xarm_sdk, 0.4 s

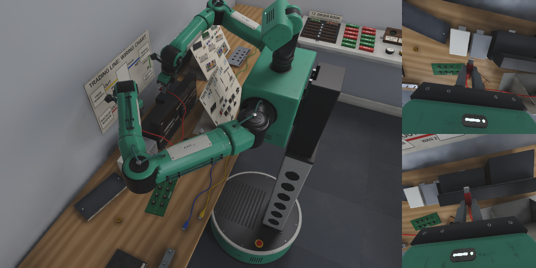R 563 26 293, 25 0 -97, 1 -100 0, 14. L 562 287 283, 4 -2 -100, 0 -100 2, 14. Base. Camera -60 938 1192, 28 -60 -75, -91 -42 -1
right.set_servo_cartesian([562.9, 26.0, 293.0, 179.7, -14.7, 0.5])
right.set_gripper_position(106)
left.set_servo_cartesian([562.1, 287.2, 283.2, 178.6, -2.2, 0.1])
left.set_gripper_position(106)
base.move(0.0, 0.0, 0.0)

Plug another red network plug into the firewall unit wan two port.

right.set_servo_cartesian([501.0, 77.2, 241.0, 179.2, -13.8, 0.9])
right.set_gripper_position(0)
left.set_servo_cartesian([501.3, 257.9, 221.4, 177.9, -0.7, -0.1])
left.set_gripper_position(0)
base.move(0.0, 0.2, 0.0)
